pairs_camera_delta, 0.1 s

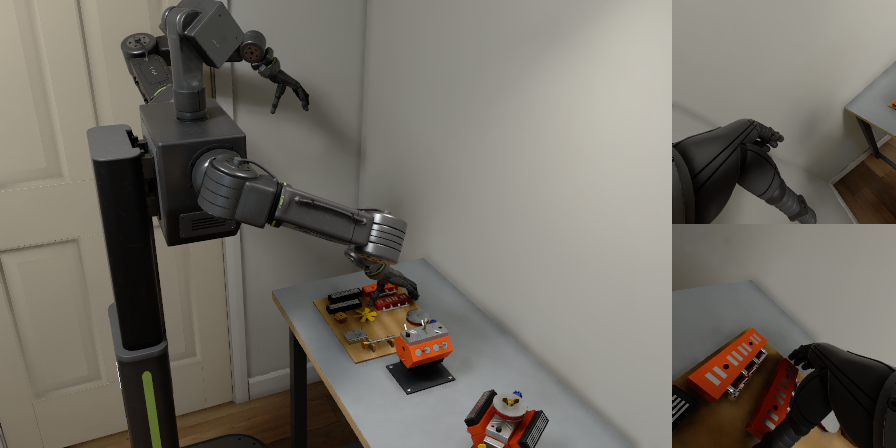R 145 199 1639, -2 89 46, 92 -17 36, 81, tips 13 -20 98, 18 99 98, 4 100 100, -11 100 96, -24 97 79. L -132 -327 1772, -2 89 45, -92 16 -36, 81, tips 13 10 103, 18 -89 104, 3 -90 105, -11 -90 102, -24 -88 86. Base. Camera 940, 2 -89 -45

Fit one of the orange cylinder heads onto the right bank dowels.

R: position x=+0 y=+2 z=+0 thumb thumb_x=+0 thumb_y=+3 thumb_z=+1 index index_x=+0 index_y=-4 index_z=+2 middle middle_x=+0 middle_y=-3 middle_z=+1 ring ring_x=+0 ring_y=-4 ring_z=+3 little little_x=+0 little_y=-5 little_z=+4 | L: position x=+0 y=+0 z=+0 | base forward=+0 left=+0 turn_left=+0.0
